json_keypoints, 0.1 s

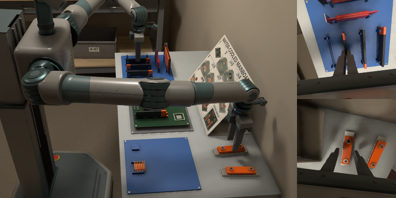R 813 -265 901, 0 0 -100, 15 -99 0, 50. L 412 366 897, 0 0 -100, 11 -99 0, 6. Base. Camera 444 -1229 1863, 2 79 -61, 100 0 4
{"right": {"points": [812.4, -265.2, 1021.0, 807.5, -230.7, 901.1, 817.8, -299.6, 901.0]}, "left": {"points": [412.9, 366.5, 1017.2, 413.8, 353.7, 897.2, 411.0, 379.2, 897.2]}, "base": [0.0, 0.0, 0.000]}

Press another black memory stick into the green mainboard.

{"right": {"points": [812.8, -265.5, 1020.5, 807.8, -230.8, 900.5, 818.1, -299.7, 900.4]}, "left": {"points": [413.3, 366.0, 1020.0, 413.9, 355.7, 900.0, 411.6, 375.6, 900.0]}}
